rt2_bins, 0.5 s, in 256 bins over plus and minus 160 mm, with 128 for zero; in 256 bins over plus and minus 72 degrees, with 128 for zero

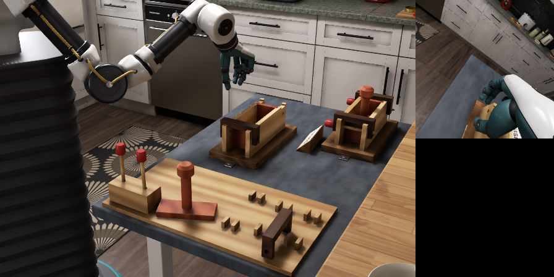R 552 -254 148, 0 2 -100, 89 45 1, 34, tips 15 22 124, 24 71 125, 6 71 125, -10 40 66, -21 39 60. Base. Camera -154 -1438 638, 42 80 -43, 88 -47 -1

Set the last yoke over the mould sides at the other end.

0 128 126 128 128 128 128 164 128 128 128 128 128 128 128 128 128 128 128 128 128 128 128 127 126 128
